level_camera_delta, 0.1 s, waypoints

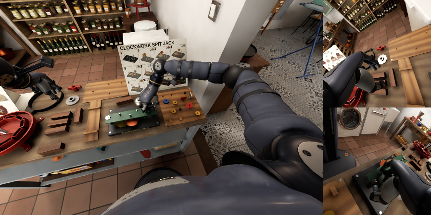R -53 501 342, 8 99 -13, -73 -3 -69, 17, tips 17 25 107, 17 68 108, 6 45 65, -10 42 58, -22 41 53. L -449 358 321, 0 100 1, 55 1 -83, 37, tips 15 -21 124, 23 -73 125, 6 -73 125, -10 -41 66, -21 -39 59. Base. Camera 1403, 0 82 58, 100 0 0

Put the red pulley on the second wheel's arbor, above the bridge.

R507481502500500500502t500500500i499502500m500499508r500499505l501499504 L500500500500501500501t500500500i500500500m500500500r500500500l500500499 B500500500
